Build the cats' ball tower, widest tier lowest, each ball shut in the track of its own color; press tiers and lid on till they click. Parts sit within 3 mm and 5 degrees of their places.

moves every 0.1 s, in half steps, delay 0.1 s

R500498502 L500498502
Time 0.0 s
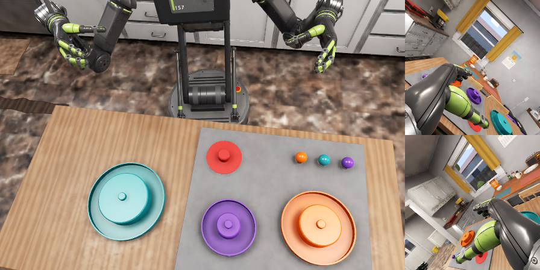C564 R411647389597504476477482404096t515488623i521606624m504606625r487607622l472604602e373724443 L554673391417509445446514583096t515512623i521394624m504394625r487393622l472396602e574740472

R500494502 L500492502
R500480502e500482500 L498480502e500482500
R498464502e500466502 L498464502e498466502
R498450504e498452500 L498450502e500454500
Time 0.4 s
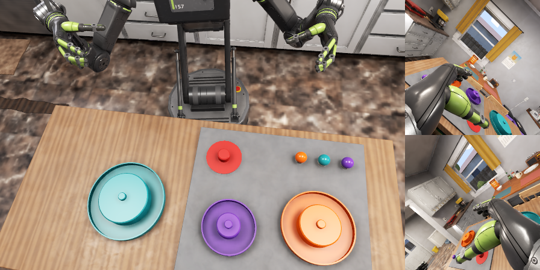C564 R411644389597504476477482404096t515488623i521606624m504606625r487607622l472604602e372723443 L554670391417509445446514583096t515512623i521394624m504394625r487393622l472396602e574738472

R498444504e496448496 L500444502e506450496
R500446502e498450496 L500446504e506452496
R500456502e500458500 L500454504e500458500
R500458502e502460502 L500458502e498460502
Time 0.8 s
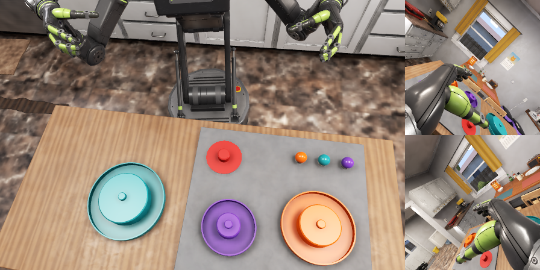C564 R411633389597504476477482404096t515488623i521606624m504606625r487607622l472604602e372712442 L554659391417509445446514583096t515512623i521394624m504394625r487393622l472396602e575728471

R498460504e502462502 L498460502e496460502
R498470504e504470506 L498470504e490468507
R500486502 Le492484506
L500496502
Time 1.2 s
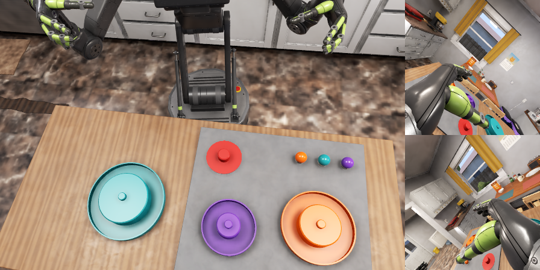C564 R411626389597504476477482404096t515488623i521606624m504606625r487607622l472604602e372704443 L554652391417509445446514583096t515512623i521394624m504394625r487393622l472396602e574720472

L500498502
R498496504
hold
B501500499
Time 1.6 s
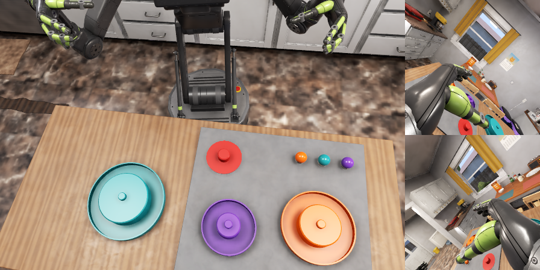C564 R411626389597504476477482404096t515488623i521606624m504606625r487607622l472604602e373703443 L554652391417509445446514583096t515512623i521394624m504394625r487393622l472396602e574719472

B508498494
B520494483
B533489472
B543486465
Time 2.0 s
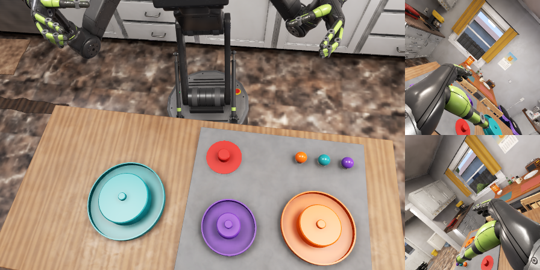C564 R407625388596504473474482405096t515488623i521606624m504606625r487607622l472604602e370703441 L549651385415508447449515585096t515512623i521394624m504394625r487393622l472396602e572719466

B547484462
B545485463
B538487468
B527491477
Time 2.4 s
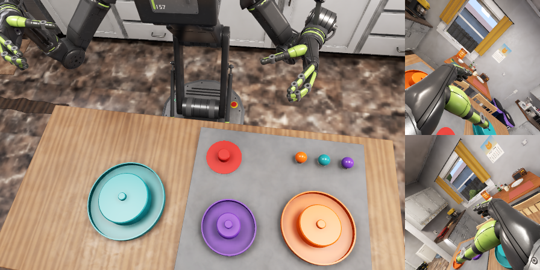C564 R385627372593504463464483408096t515488623i521606624m504606625r487607622l472604602e357703434 L527652354410509457459514590096t515512623i521394624m504394625r487393622l472396602e560719437

B513496489
hold
hold
R506496502
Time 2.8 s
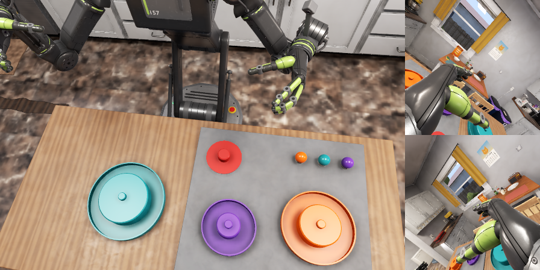C564 R380626372591504460461482410096t515488623i521606624m504606625r487607622l472604602e352703432 L521651350409509460461515591096t515512623i521394624m504394625r487393622l472396602e555719426

hold
hold
hold
hold
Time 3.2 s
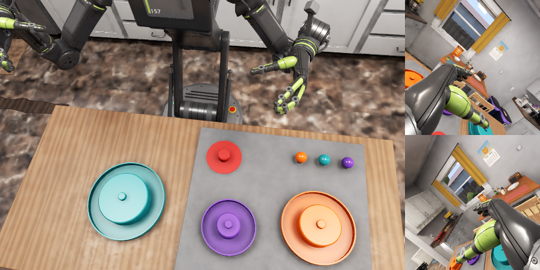C564 R381626371591504460461483410096t515488623i521606624m504606625r487607622l472604602e352703432 L522652349409509460461514591096t515512623i521394624m504394625r487393622l472396602e555719426

hold
hold
hold
hold
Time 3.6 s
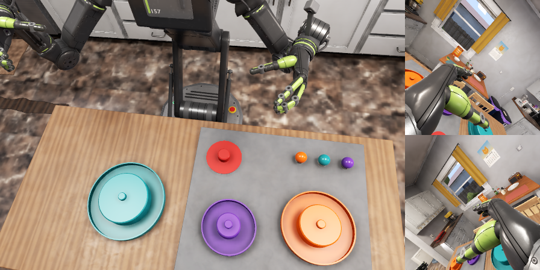C564 R381626372591504460461482410096t515488623i521606624m504606625r487607622l472604602e352703432 L522652349409509460461514591096t515512623i521394624m504394625r487393622l472396602e555719426

Li501500500m501500500r500516501l500505502
Li502500500r500543492l502529507
Li502500500m502500500r502561465l506557491
Lr503546448l507557463
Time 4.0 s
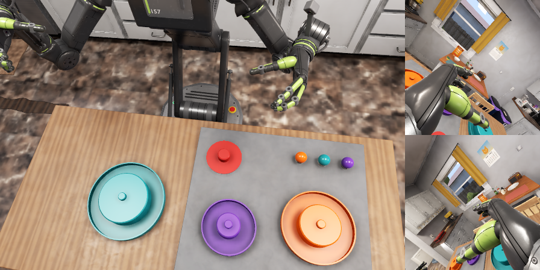C564 R381626372591504460461482410096t515488623i521606624m504606625r487607622l472604602e352703432 L522652349409509460461514591096t515512623i523395624m505394625r487427618l473416609e555719426

Ll504531455
Ll500507469
Ll500500490
Lr500500496l501499495
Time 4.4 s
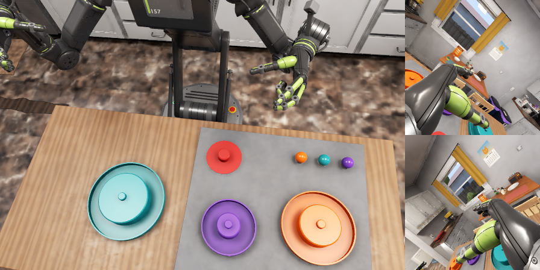C564 R381626372591504460461482410096t515488623i521606624m504606625r487607622l472604602e352703432 L522652349409509460461514591096t515512623i523394624m506394625r490460570l478462563e555719426

L498502500502500500500
L495516490512498497500r500500498l500500498
L493538478526492493500r500500499
L494562468540486490500
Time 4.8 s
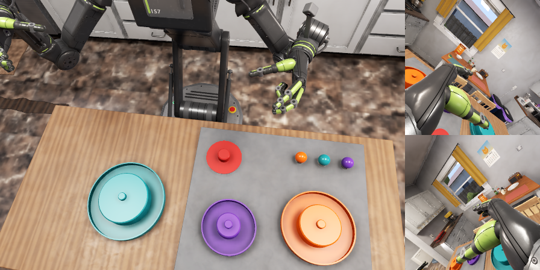C564 R381626372591504460461482410096t515488623i521606624m504606625r487607622l472604602e352703432 L521655347410513459460509591096t515512623i523394624m506394625r490460567l479461560e556719426

L502584462551478487500e540466504
L516602459557466483500e550456505
L536612466559452479500l501499500e552448505
L559612477555440475500e552444503
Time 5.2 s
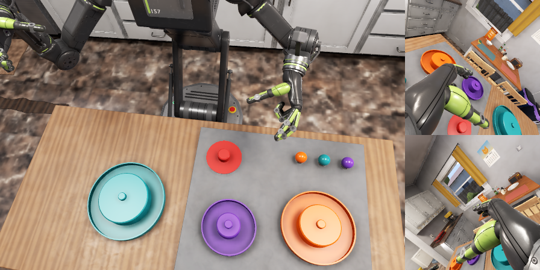C564 R381626372591504460461482410096t515488623i521606624m504606625r487607622l472604602e352703432 L522672339418534454446484583096t515512623i523394624m506394625r490460566l478462560e564712427

L579602488545432472500e550438503
L594584499530428470500e546438503
L601560511518428469500e540438504
L597538519506434468500e534442502
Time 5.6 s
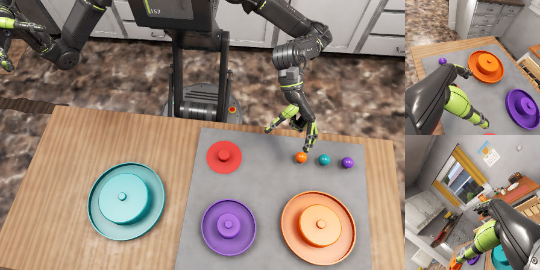C564 R381626372591504460461482410096t515488623i521606624m504606625r487607622l472604602e352703432 L542697335460567437409479535096t515512623i523394624m506394625r490460566l479461559e575700428

L585516521498446470500e526450501
L565504520495460476500e518464501
L543498516493474482500e508478500
L521498509495486490500e504488498
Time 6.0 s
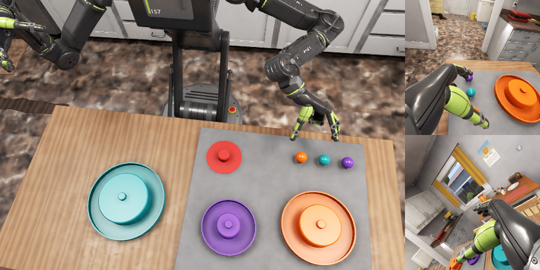C564 R381626372591504460461482410096t515488623i521606624m504606625r487607622l472604602e352703432 L560701338498569428400497500096t515512623i523394624m506394625r490460566l479461559e581689429

hold
L500496502
hold
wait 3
L498496504
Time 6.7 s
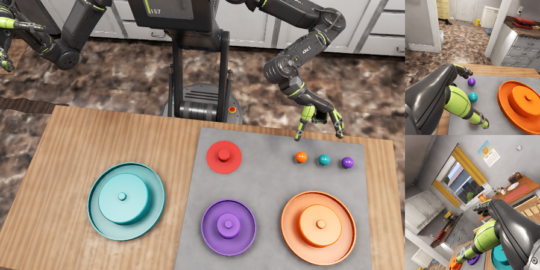C564 R381626372591504460461482410096t515488623i521606624m504606625r487607622l472604602e352703432 L562701339503568427400500496096t515512623i523394624m506394625r490460566l479461559e581688429

L498494504
hold
hold
hold
L510512497t500490501i500514501m500511500
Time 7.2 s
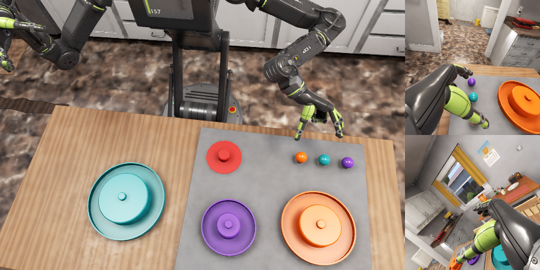C564 R381626372591504460461482410096t515488623i521606624m504606625r487607622l472604602e352703432 L562701339503568427400500496096t515512623i523394624m506394625r490460566l479461559e581688429

L519526489t500488501i500515501m500512500
L527534484t500486501i500512500m500512500
L531538482t500488500i501511500m500512500
L531542482t500488500i501505500m500512500
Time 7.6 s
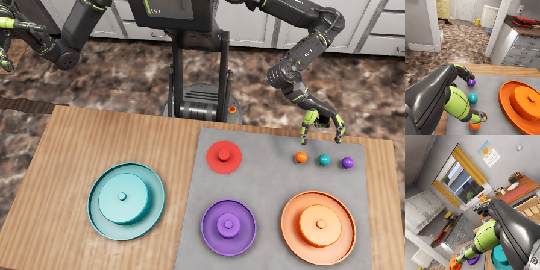C564 R381626372591504460461482410096t515488623i521606624m504606625r487607622l472604602e352703432 L564704337503569427400500496080t515502624i523408625m506404625r490460566l479461559e581689431

L529542484t500495500i500505500m500505500e498508508
L519540489t500496500i500503500m500505500e498508506
L512536493t500496500m500502500e496512504
L504536500498500500500t501483498i499508499m500508498r500499498l500500498e494514504
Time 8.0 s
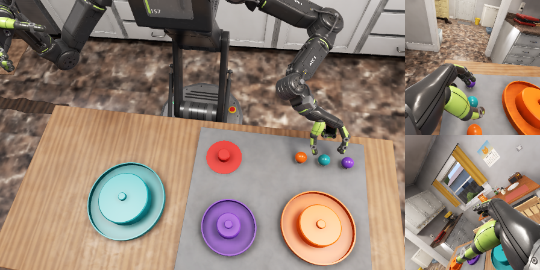C564 R381626372591504460461482410096t515488623i521606624m504606625r487607622l472604602e352703432 L571715333503569427400500496059t515490624i524417625m506416625r490460566l479461559e581691432

L502532502t500495500i500503500m500503500r500500499l500501500
L500530502t500504500i500499500m500499500r500500501l500500501
L498530502t499508501m500497501r500500501l500500501
L498528502
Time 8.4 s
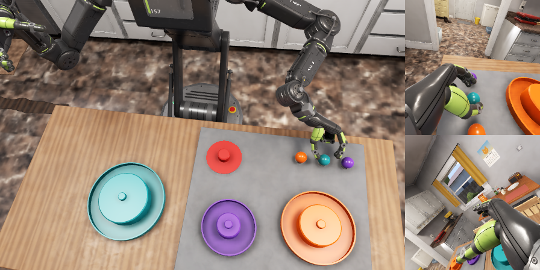C564 R381626372591504460461482410096t515488623i521606624m504606625r487607622l472604602e352703432 L572723332502568427400500496047t515483624i524421625m506421625r490460566l479461559e580694434

L498524502
hold
L500502504
hold
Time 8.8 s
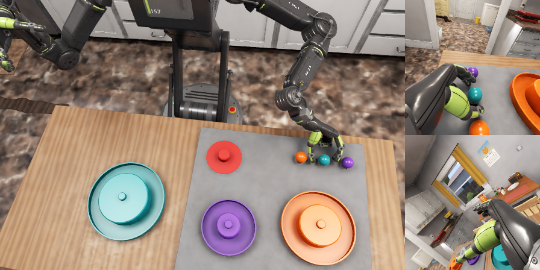C564 R381626372591504460461482410096t515488623i521606624m504606625r487607622l472604602e352703432 L572728332502568427400499496054t515487625i524419625m506419625r490460566l479461560e578697434

hold
Lt500493500i500506500m500506500
Lt500487500i500512500m500512500
Lt500487500i500512500m500512500
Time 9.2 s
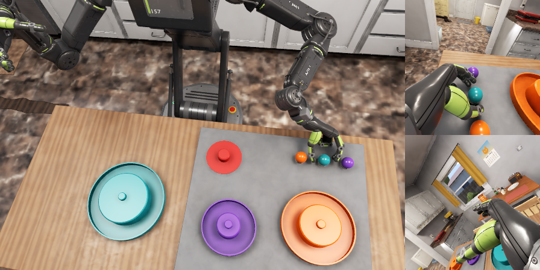C564 R381626372591504460461482410096t515488623i521606624m504606625r487607622l472604602e352703432 L572728332502568427400500496047t515484625i524422625m506422625r490460566l479461560e578697434

Lt500488500i500512500m500512500
Lt500500499i500501500m500500499
Lt501493498i499501499m500502498r500500499l500500499
Lt502485495i499503498m500504497r500500497l500500497
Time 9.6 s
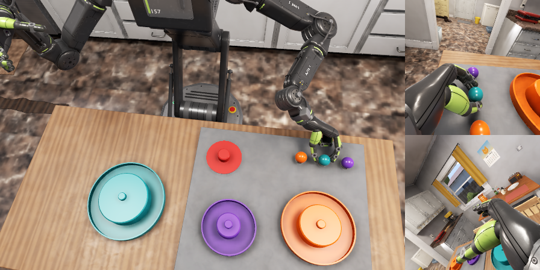C564 R381626372591504460461482410096t515488623i521606624m504606625r487607622l472604602e352703432 L572728332502568427400500496032t515478625i524431626m506430625r490460566l479461559e578697434

Lt502483496i499507498m500507498l501500497
Lt501485496r500500497
Lt501485496i499509498m500509497r500500497l501499498
Ll500500498
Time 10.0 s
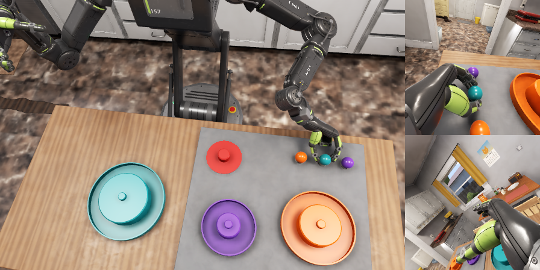C564 R381626372591504460461482410096t515488623i521606624m504606625r487607622l472604602e352703432 L572728332502568427400500496029t515474624i524430625m506430625r490460563l479461556e578697434

Lr500500497l500500498
Lm500508498r500500497l500500498
L498494502
L496476500r499499498l500499498
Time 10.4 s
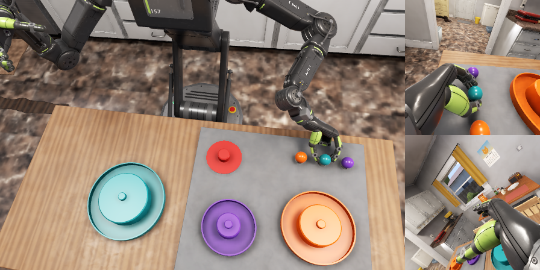C564 R381626372591504460461482410096t515488623i521606624m504606625r487607622l472604602e352703432 L572728332502568427400500496029t515475624i524431625m506430625r491460559l479460554e578697434

L492454498500502500500e507482490
L466442492500508500500e503484480
L437442483500516498500r500499499l500499499e492496468
L414458475500520498500e480514459
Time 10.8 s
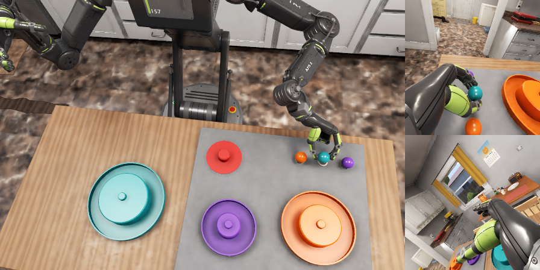C564 R381626372591504460461482410096t515488623i521606624m504606625r487607622l472604602e352703432 L567719331500568427400500500029t515475624i524431625m506430625r490459558l479459552e579694432

L402478471500524498500e470526456
L396490472500526498500t500485496r500499499e464532458
L397494476498526498500e462532460
L397494480498526498500e460530462
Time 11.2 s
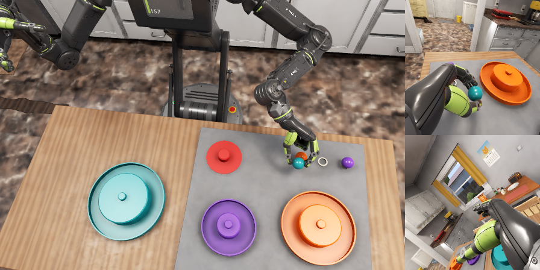C564 R381626372591504460461482410096t515488623i521606624m504606625r487607622l472604602e352703432 L546715325488568428402502518029t515475624i524431625m506430625r490458557l478458551e573699423

L397494482498526498500e458526462
L395494486500526500500e456524462
L395496488500526500500e456522462
L395494490498526498500e454520462
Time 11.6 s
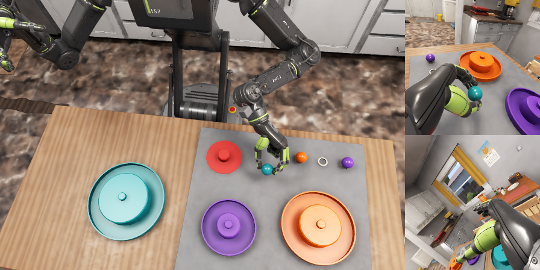C564 R381626372591504460461482410096t515488623i521606624m504606625r487607622l472604602e352703432 L523714321475568431407503536029t515475624i524431625m506430625r490458556l478458551e564705415

L395494492498526498500e452518465
L394494494500526498500e450516465
L396494496500526498500e450512467
L396494498498526498500e450510469
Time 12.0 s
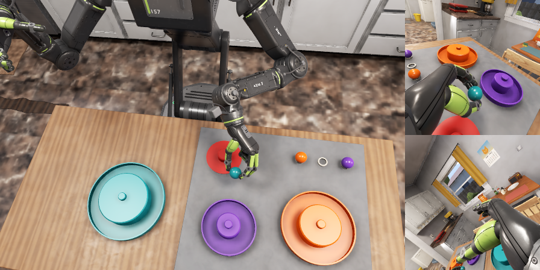C564 R381626372591504460461482410096t515488623i521606624m504606625r487607622l472604602e352703432 L499713319464568436415505553029t515475624i524431625m506430625r490458556l478458551e554709407

L396496500498526500500e448510471
L394496502500526500500e446508471
L394494504500526498500e444504471
L396494504498526498500t502485496m499509497r500499499e444502471
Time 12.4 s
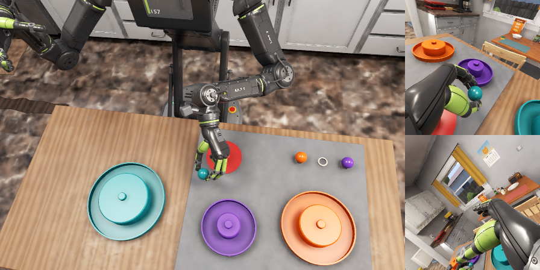C564 R380626372591504460461482410096t515488623i521606624m504606625r487607622l472604602e352703432 L476713319453568444427506568029t515475624i524431625m506430625r490458556l478458551e542711400

L396494504498526498500e444500473
L398496506500524498500e443498475
L400498505500524500500e443496477
L402504503500524500500e445496481
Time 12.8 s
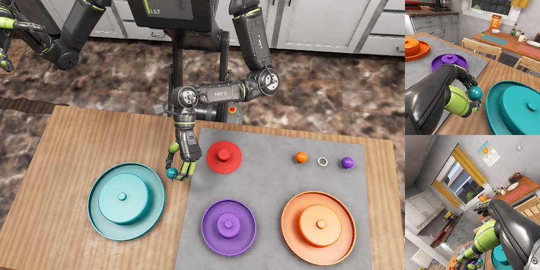C564 R380626372591504460461482410096t515488623i521606624m504606625r487607622l472604602e352703432 L453712320445569453441507580029t515475624i524431625m506431625r490457556l478458551e530711394

L410512503500522498500e447496487
L434522506500516500500e462502496
L460526504498510500500e480506501
L484518503498506500500e492506502
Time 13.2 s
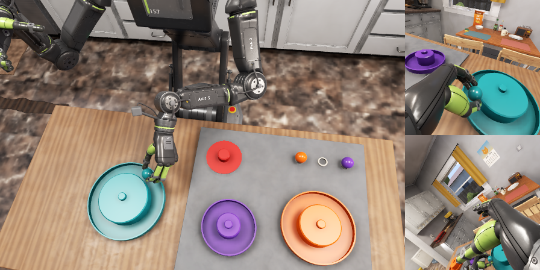C564 R380626372591504460461482410096t515488623i521606624m504606625r487607622l472604602e352703432 L435716321439569461453508588029t515475624i524431625m506431625r490457556l478458551e519710392

hold
hold
hold
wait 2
L504498502
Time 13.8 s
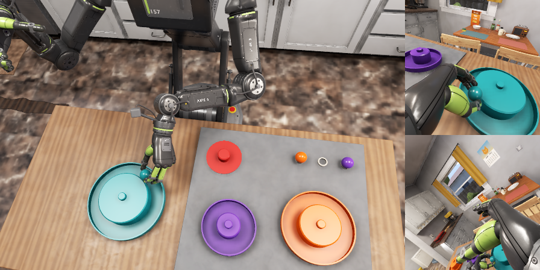C564 R380626372591504460461482410096t515488623i521606624m504606625r487607622l472604602e352703432 L434717321439569462454508589029t515475624i524431625m506431625r490457556l478458551e518711392

L506498500
hold
Lt500485496i499509498
hold
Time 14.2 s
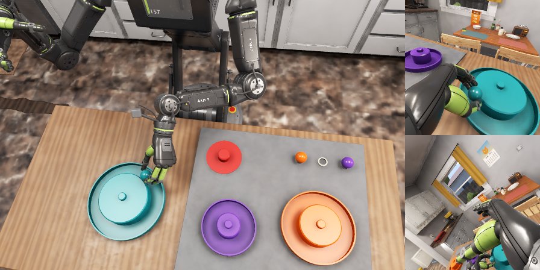C564 R380626372591504460461482410096t515488623i521606624m504606625r487607622l472604602e352703432 L434718321439569462454508589029t515475624i524431625m506431625r490457556l478458551e519711392

hold
L506512506502500502500
L508528508
L508538506
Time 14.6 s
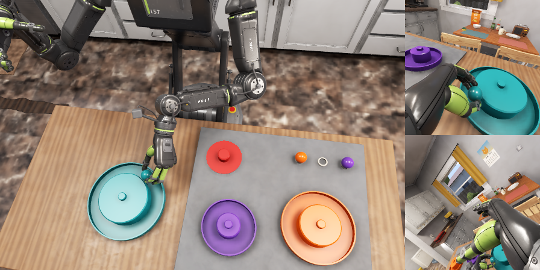C564 R380626372591504460461482410096t515488623i521606624m504606625r487607622l472604602e352703432 L435720322438569462454507589029t514475624i524431625m506431625r490457556l478458551e519712393

L504538504
L504534502500498502500
L502530502
L502518502500500500500
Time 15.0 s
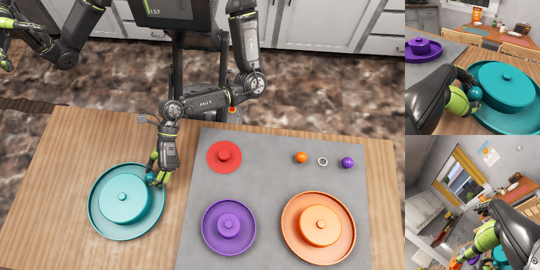C564 R380626372591504460461482410096t515488623i521606624m504606625r487607622l472604602e352703432 L435728322438569462453507588029t514475624i524431625m506431625r490457556l478458551e520715396

hold
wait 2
Lt501492499i499504499m500504499
Lt501500500i500501500m500501500
Lt500502500i500498500m500498500
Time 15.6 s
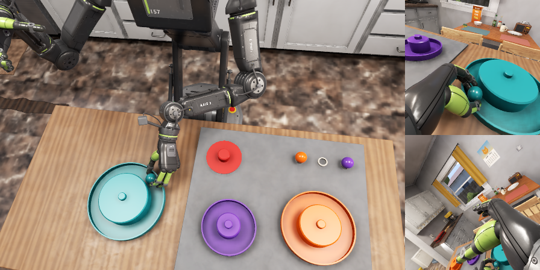C564 R380626372591504460461482410096t515488623i521606624m504606625r487607622l472604602e352703432 L435729322438569462454507588029t514475624i524431625m506431625r490457556l478458551e520716397

Lt500503500i500496500m500496500
Lt500506500i500492500m500493500r500501502l500501501
Lt500506500i500494500r500503503l500501504
Lr500502506l500501503
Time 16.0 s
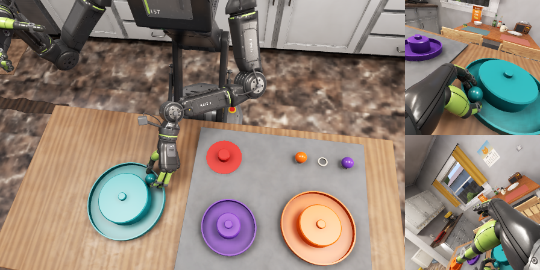C564 R380626372591504460461482410096t515488623i521606624m504606625r487607622l472604602e352703432 L435729322438569462454507588038t515479624i524426625m506426625r490457556l478459551e520716397

Lt500503500m501499500r500501504l501501505
Lt500503500l500500503
Lr500500502l500500503
Lt499502500r500500502
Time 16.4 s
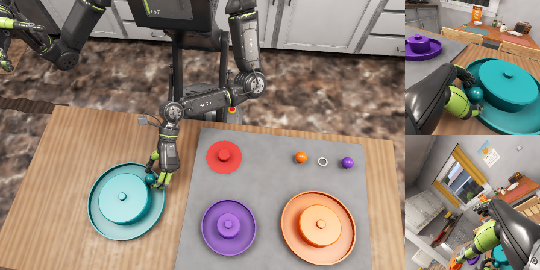C564 R380626372591504460461482410096t515488623i521606624m504606625r487607622l472604602e352703432 L435729322438569462454507588045t516483624i524423625m506423625r490460562l478460557e520716397

Lr500500502
Lr500500502l501500501
L502488502r500500502e502492492
L502468502t498502500r500500502l500501501e501486486
L516450497500496500500t499500500l500501501e507484486
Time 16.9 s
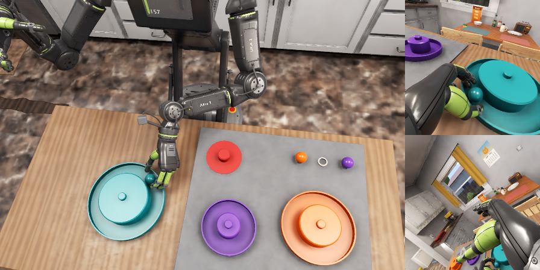C564 R380626372591504460461482410096t515488623i521606624m504606625r487607622l472604602e352703432 L435728322438569462454507588047t515485624i524423625m507423625r490460565l479460559e520715396

L540444490500492502500t500499500e517482487
L567450482500486502500e530484492
L587462477502480502500e540488498
L599472475502478502500e544490502
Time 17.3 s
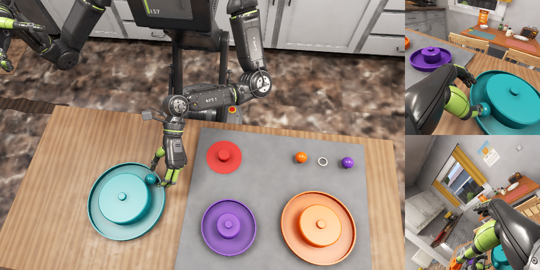C564 R380626372591504460461482410096t515488623i521606624m504606625r487607622l472604602e352703432 L445717319441569458447506585046t515484624i524423625m507423625r490460566l479461560e524712394

L601478472500478502500e546490505
L601482472500476502500e544490508
L601484472502476504500e542488508
L601484474502476504500e540488508
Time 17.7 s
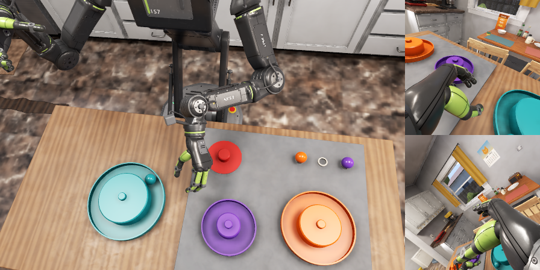C564 R380626372592504460461482410096t515488623i521606624m504606625r487607622l472604602e352703432 L467713312448568449433504574046t515484624i524423625m507423625r490460566l479461560e534710395

L601484474500476502500e538486506
L601484472500476502500
L603482472502476502500
L603482472502476502500
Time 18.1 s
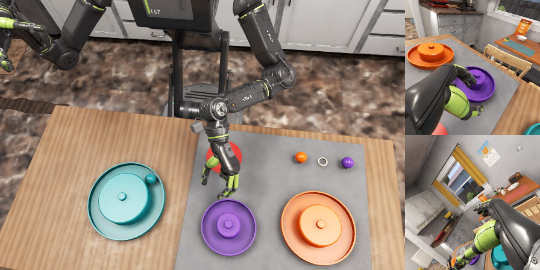C564 R380626372592504460461482410096t515488623i521606624m504606625r487607622l472604602e352703432 L489710305456568441421502561046t515484624i524423625m507423625r490460566l479461560e542707396

L601484472500476502500e528480502
L599484473500476502500e528478500
L601482472500476502500
L599484475502478502500
